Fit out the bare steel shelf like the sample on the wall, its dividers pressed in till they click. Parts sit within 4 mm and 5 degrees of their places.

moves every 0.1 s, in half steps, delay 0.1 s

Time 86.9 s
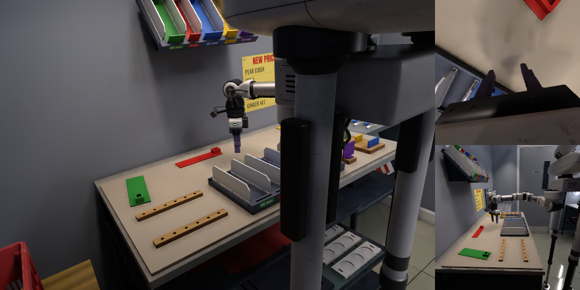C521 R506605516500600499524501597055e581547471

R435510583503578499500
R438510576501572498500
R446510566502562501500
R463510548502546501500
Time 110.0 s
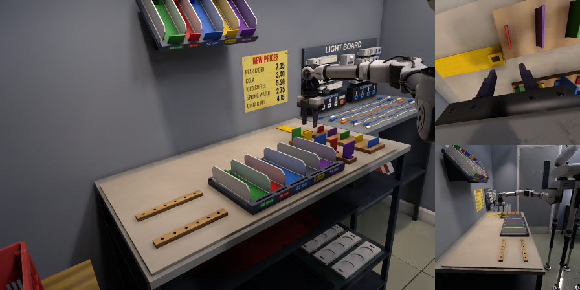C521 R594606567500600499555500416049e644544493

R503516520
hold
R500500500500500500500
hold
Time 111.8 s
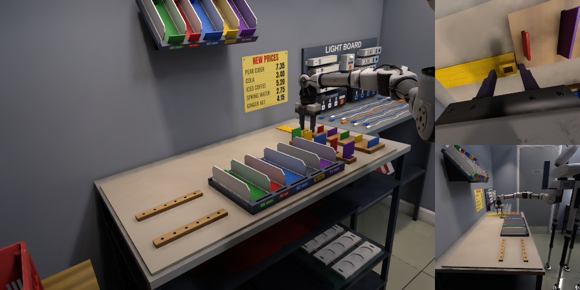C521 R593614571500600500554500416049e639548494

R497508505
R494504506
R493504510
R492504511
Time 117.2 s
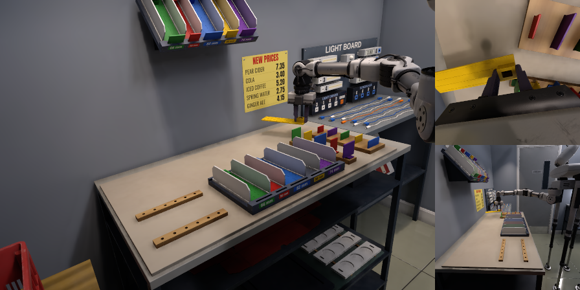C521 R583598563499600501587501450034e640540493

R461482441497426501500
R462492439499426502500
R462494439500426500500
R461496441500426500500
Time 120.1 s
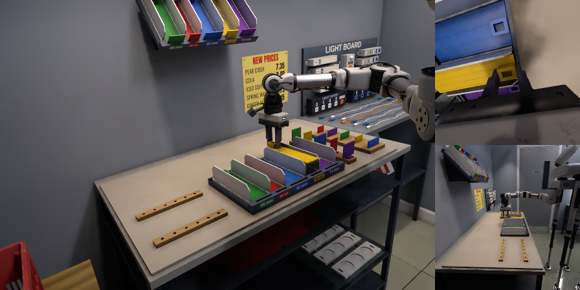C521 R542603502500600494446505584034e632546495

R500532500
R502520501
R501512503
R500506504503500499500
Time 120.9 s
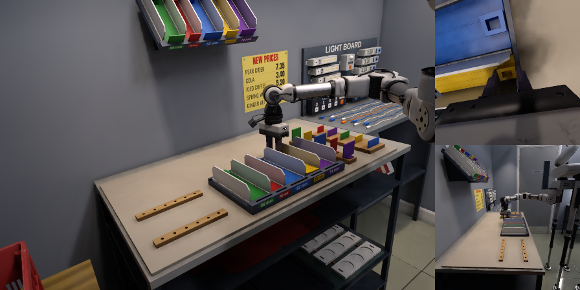C521 R543612503501600495446504584034e632550495

R499506497504500500500
hold
hold
R500500500500500500500
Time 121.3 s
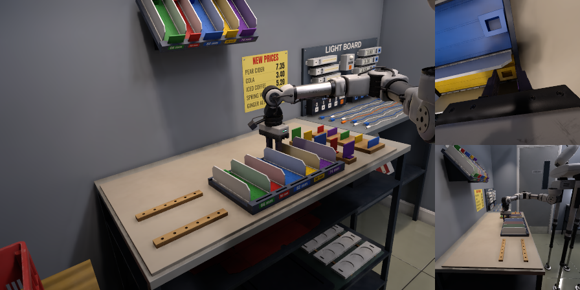C521 R542612503501600501445500584034e632549495

hold
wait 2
R500500500498500499512
hold
hold
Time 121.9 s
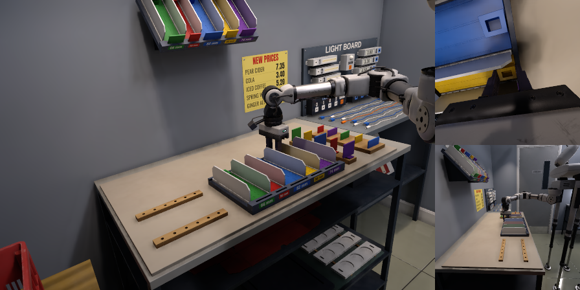C521 R542612503501600501445500584034e632549495

hold
hold
hold
hold
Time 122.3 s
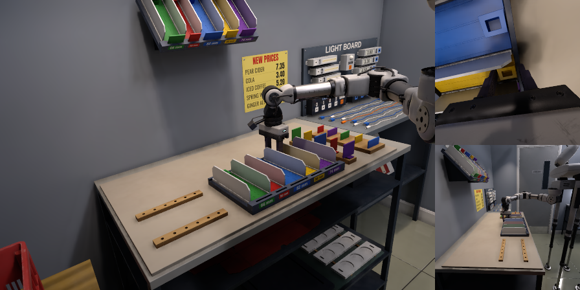C521 R542612503501600500445500584046e632549495

hold
R501476498
R500450496
R499434497500502500500
R502434501
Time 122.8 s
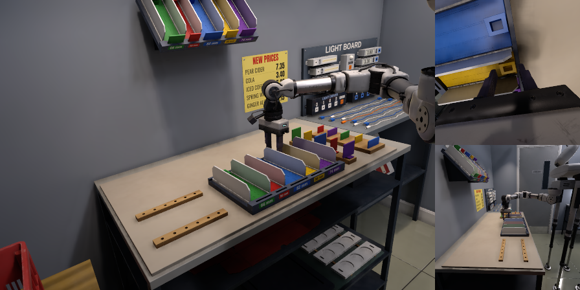C521 R542605502501600500445500584046e632546495

R508448511
R517466523500500500478
R531484544
R544492562
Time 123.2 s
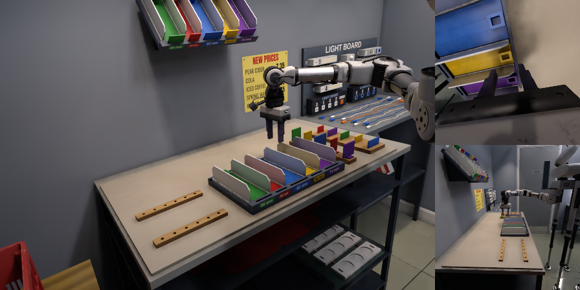C521 R545595506501600500446500584046e633541494

R553498571
R555502575
R556506577500498500500
R556506577
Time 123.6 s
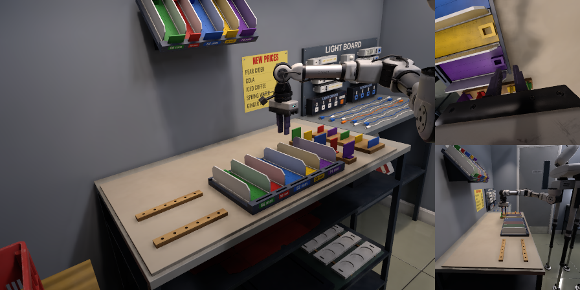C521 R556595521501600500446501584024e640541493

R555506575
R554508574
R549508569
R545506560
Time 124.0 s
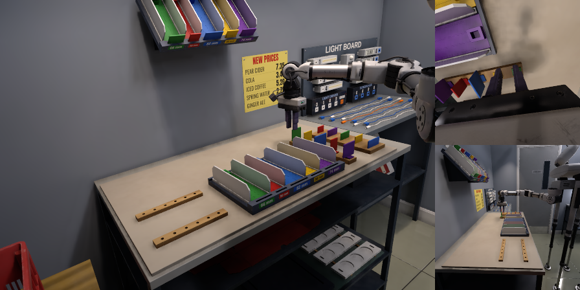C521 R568597537501600500445501584024e645543492

R531504544502500501500
R520504526
R510504512500500500500
R503502504
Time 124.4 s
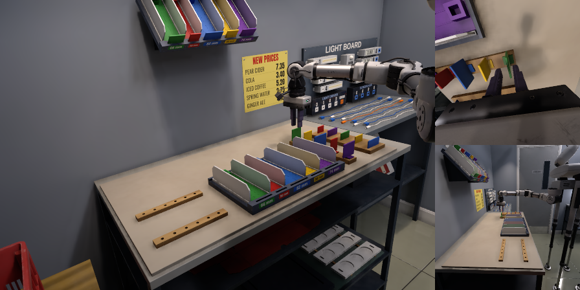C521 R575598546501600500445500584024e647544492

hold
hold
R499520502
R499540502498500499500
R499552502
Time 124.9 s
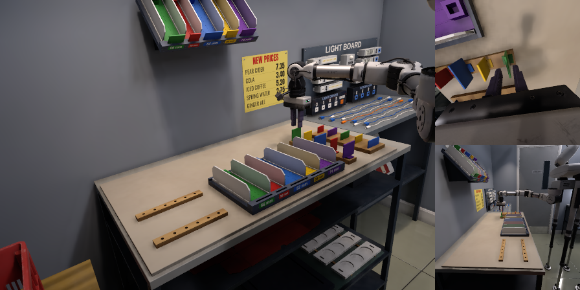C521 R575601546501600500445501584024e646546492

R500552500
R500540500
R500528500
R500514500
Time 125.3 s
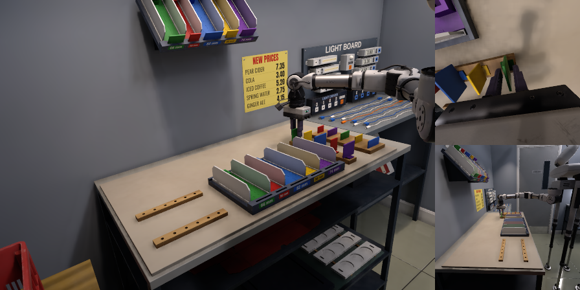C521 R575610546501600499445502584024e646549492

hold
hold
R500498500499500502476
hold
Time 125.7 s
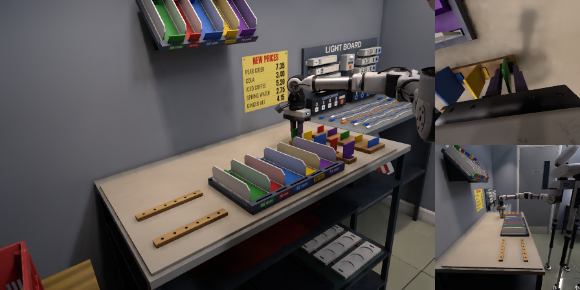C521 R575612546501600499445502584024e646550492

hold
hold
hold
hold
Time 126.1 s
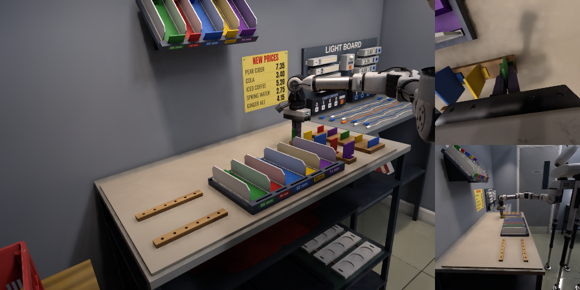C521 R575611546500600499445501584005e646550492

hold
hold
R500476500
R498452499
R490446490
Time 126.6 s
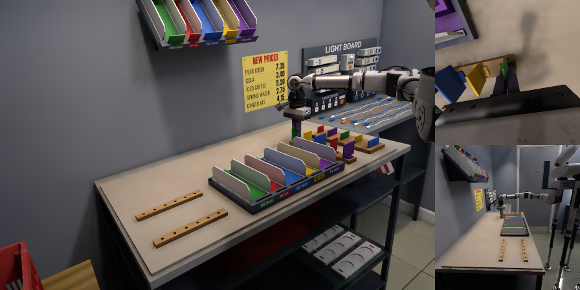C521 R575608546500600499445501584004e646550492

R476456476
R455462458
R437466439e478486504
R427470429e467490507
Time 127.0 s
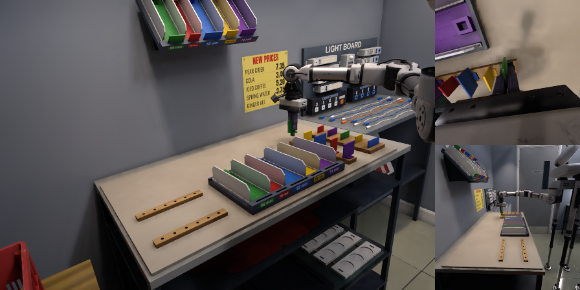C521 R567599539500600499445501584004e645544492

R423474427
R421476426500500500500
R422478425
R422480425
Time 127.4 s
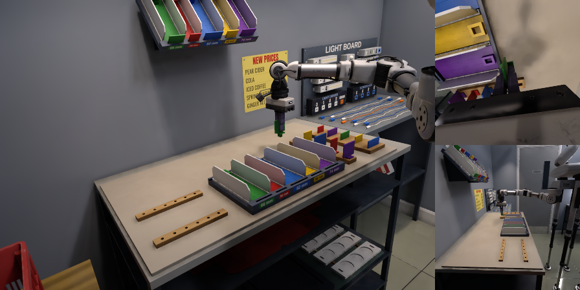C521 R551593524501600499445501584004e636541494

R421482426
R421484426
R422488425
R422492425
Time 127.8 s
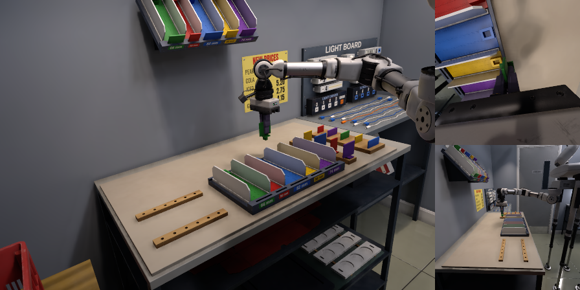C521 R534589508501600499445501584004e624538494

R421494426
R421496426
R421498426502500501500
R421500426
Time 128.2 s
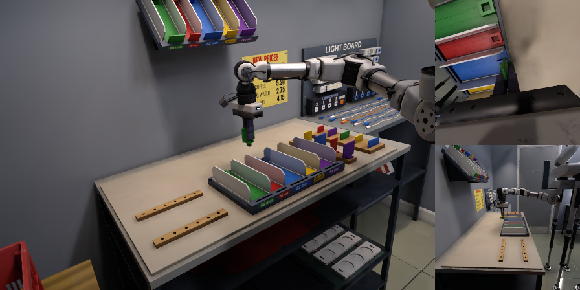C521 R517588491501600499445501584004e608537493

R423502427
R429508433
R439514440
R456524459
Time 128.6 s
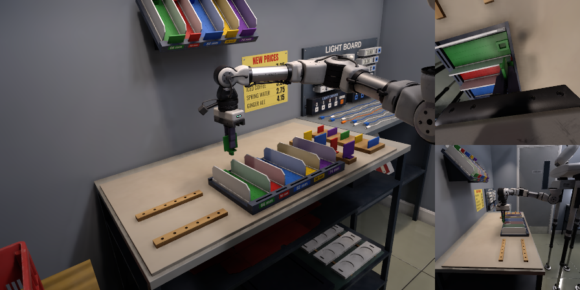C521 R501589477501600500445500584004e591536489

R473532474
R488538489499500502500
R495538497
R500524500
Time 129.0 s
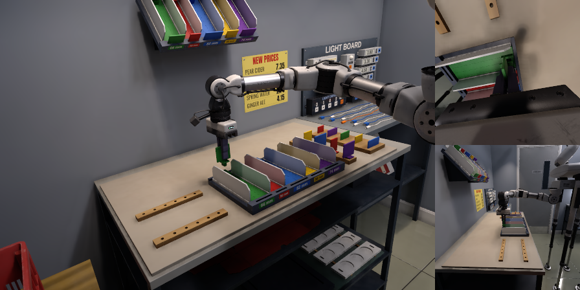C521 R495596472500600500445500584004e584539486

hold
R502500501
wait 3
R500502500
R500506500
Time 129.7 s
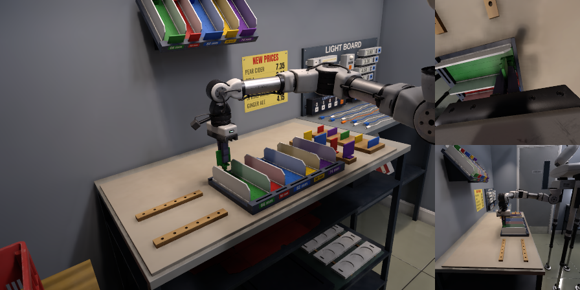C521 R495598472500600500445500584004e585541487

R499510502
R499512502
R500512500
R500512500
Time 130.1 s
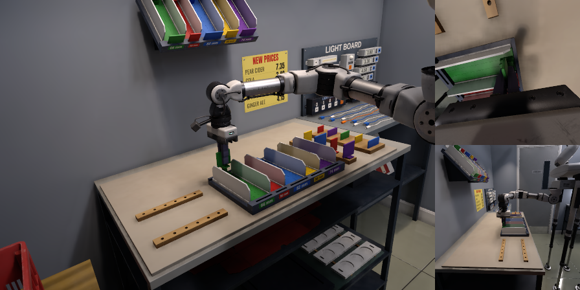C521 R495600472500600500445500584004e584542487

R500512500
R500512500
R500510500
R500510500
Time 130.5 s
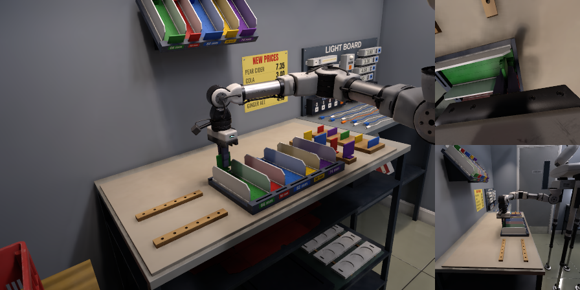C521 R495603472500600500445500584004e584543487

R500512500
R500512500e496512500
Re500508500
hold
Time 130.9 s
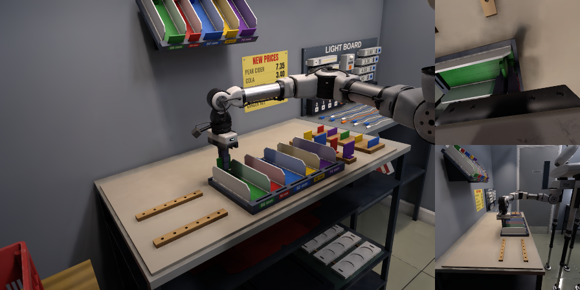C521 R495605472500600500445500584004e584544487

hold
hold
R500504500501500498514
hold
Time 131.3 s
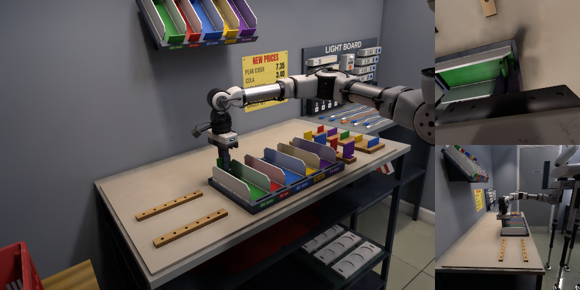C521 R495605472500600500445500584004e585545487

hold
hold
hold
hold
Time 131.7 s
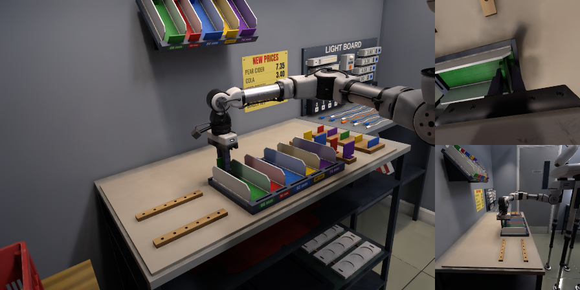C521 R495606472501600500445500584018e584545487

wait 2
R500476500
R500452500
R500440500
R503444499
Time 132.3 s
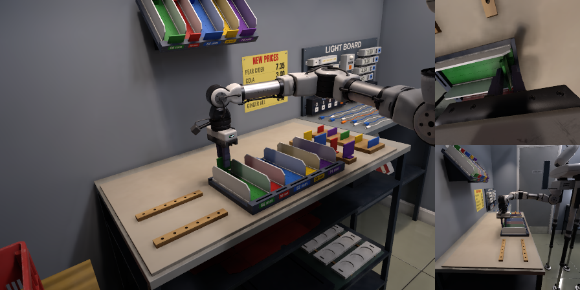C521 R495601472500600500445500584018e584542486

R513456505
R533470511498500499506
R559484520
R582494528
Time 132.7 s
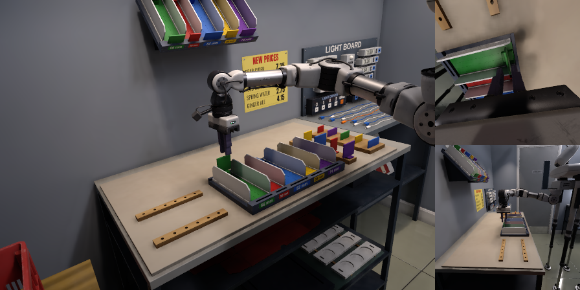C521 R499591473501600500445500584018e587537487

R598498534500500500500
R604502535
R606506536
R604508535e606514513
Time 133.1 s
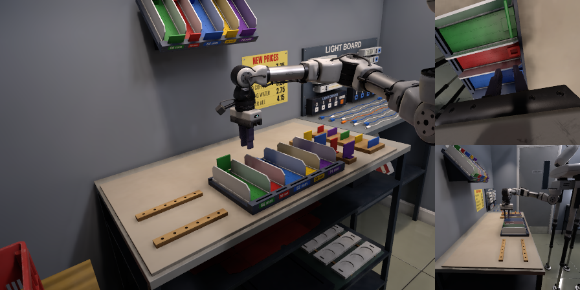C521 R521590480500600500445500584024e613536494

R603508537
R603510537
R606510536
R604510535
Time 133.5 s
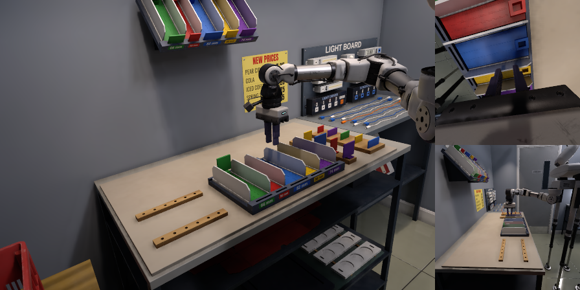C521 R541592487500600500445500584024e631539494

R604510535
R604510535
R603510537
R603510537
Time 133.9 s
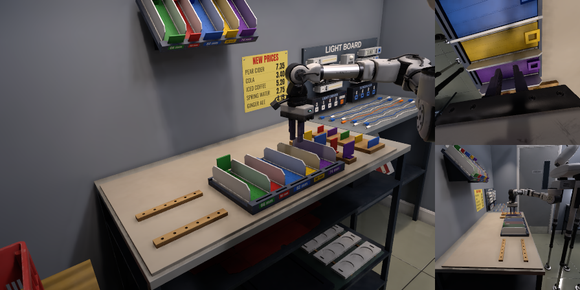C521 R566594496500600499445500584024e659542487

R604510535
R604510535
R594510532
R581510527
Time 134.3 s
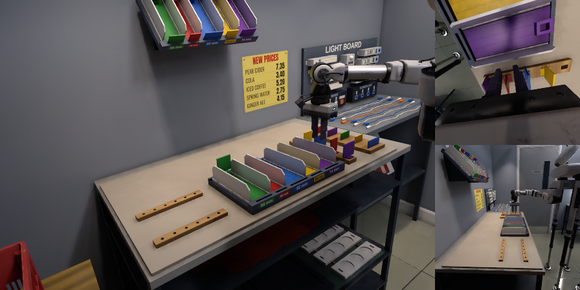C521 R586596502500600499445501584024e673544479

R558508522
R537506515
R517502507
hold
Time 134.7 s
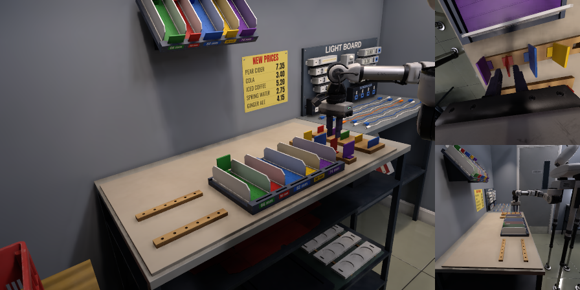C521 R599598507500600499445501584024e682545472

hold
hold
R500520500
R499540502
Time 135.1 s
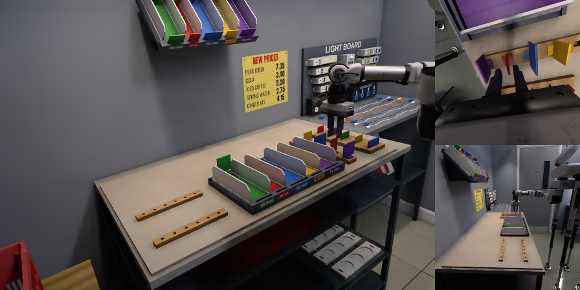C521 R600598507500600499445501584024e683545472

R499550502500502500500
R498550499
R500538500
R500526500e503520499
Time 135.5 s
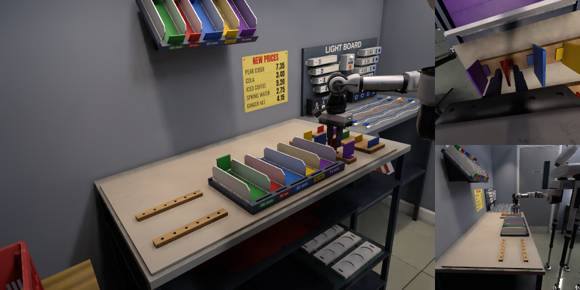C521 R600609507501600499446501584024e683550472

hold
R500504500
hold
R500500500500500500476
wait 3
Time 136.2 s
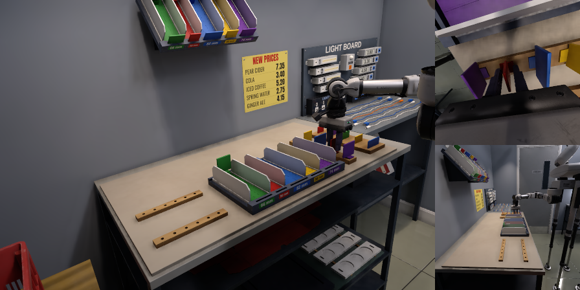C521 R600611507500600499446501584024e683552472

hold
hold
hold
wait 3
R500472500
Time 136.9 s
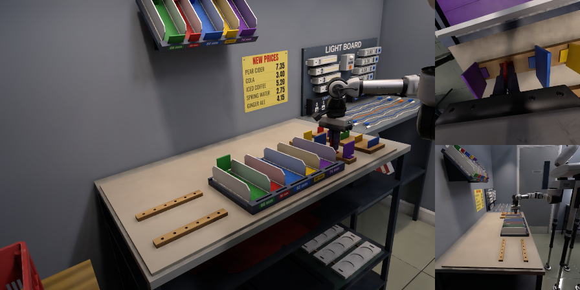C521 R600611507500600499446501584004e683552472

R498442499
R487426495
R469426490
R443436483
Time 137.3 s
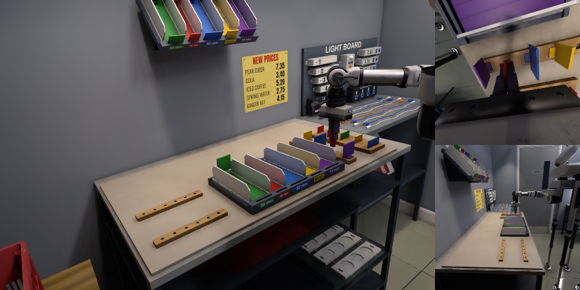C521 R598599507500600499446501584004e682547473

R419452477
R406466473
R401478470
R401486470
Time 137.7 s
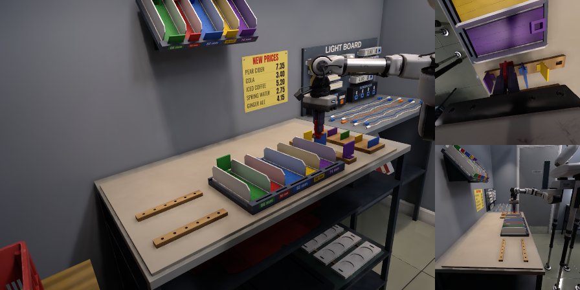C521 R580589502501600499446501584004e670540481

R400492472
R400496472
R400498472
R401498470
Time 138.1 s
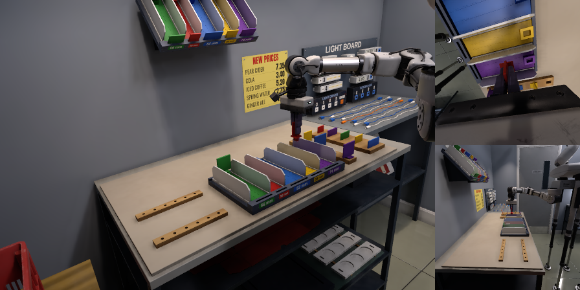C521 R556587495501600499446501584004e645536491

R401500470e402500518
R400500472502498501500e400502513
R400500472
R401498470
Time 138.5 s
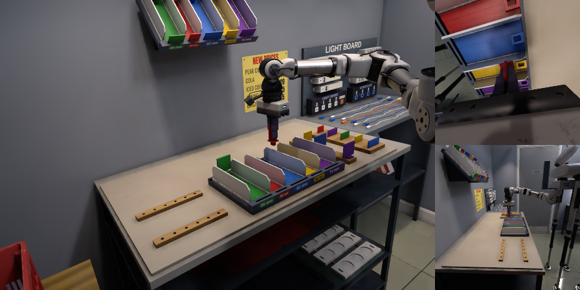C521 R534587488501600500445501584004e623535494

R402500471
R409500474
R421504478
R443512483
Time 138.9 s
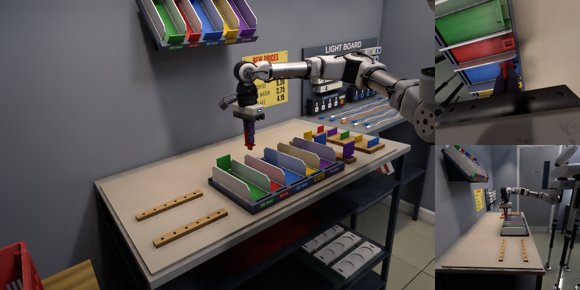C521 R517588483501600500445501584004e608535493

R465524488
R484546496
R496562500
R500544500
